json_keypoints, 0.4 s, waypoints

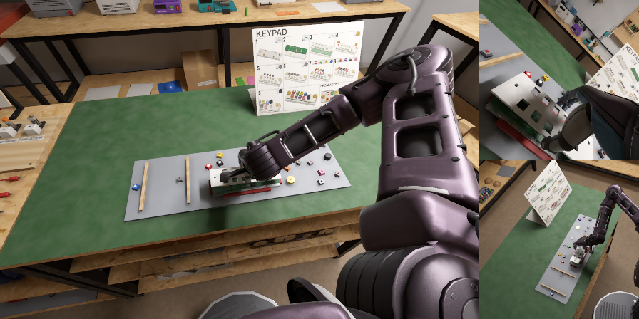R 429 -187 59, 0 0 -100, 97 -24 0, 53, tips 13 5 104, 20 71 105, 5 71 105, -9 35 47, -18 35 42. Base. Head -24 52. Camera 120 -33 558, 57 -25 -78, -40 -92 0
{"arm": {"points": [429.2, -187.0, 178.7, 393.3, -178.1, 58.8, 464.5, -196.0, 58.6], "thumb": [13.0, 5.1, 104.4], "index": [19.9, 71.2, 105.2], "middle": [5.3, 71.1, 105.1], "ring": [-8.8, 35.3, 46.8], "little": [-18.3, 35.1, 42.4]}, "base": [0.0, 0.0, 0.000], "head": [-0.412, 0.900]}

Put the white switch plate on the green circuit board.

{"arm": {"points": [430.0, -186.5, 176.5, 400.6, -180.8, 56.7, 457.6, -195.1, 56.4], "thumb": [13.5, 17.7, 103.8], "index": [19.7, 65.0, 104.6], "middle": [5.2, 65.4, 104.8], "ring": [-9.0, 35.5, 46.6], "little": [-18.0, 35.1, 42.3]}, "base": [-0.2, -0.2, 0.000], "head": [-0.410, 0.901]}
